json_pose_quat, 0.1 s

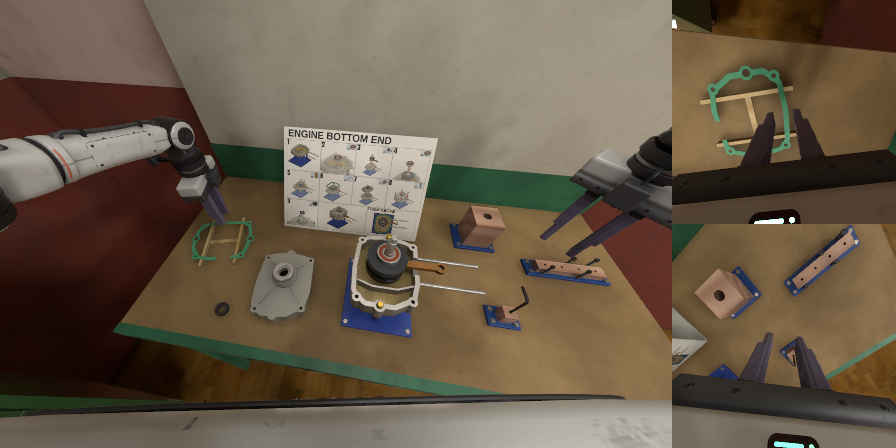R 387 -449 189, -1 0 -100, -84 -54 0, 36. L 595 329 48, 0 0 -100, 100 6 0, 30. Base. Camera 146 -2 550, 63 -1 -77, -2 -100 0
{"right": {"position": [0.387, -0.449, 0.189], "rotation": [0.000, 0.879, -0.477, -0.004], "gripper": 0.036}, "left": {"position": [0.595, 0.329, 0.048], "rotation": [0.001, 0.686, 0.728, 0.000], "gripper": 0.030}, "base": [0.000, 0.000, 0.000]}

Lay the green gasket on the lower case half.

{"left": {"position": [0.595, 0.329, 0.045]}}
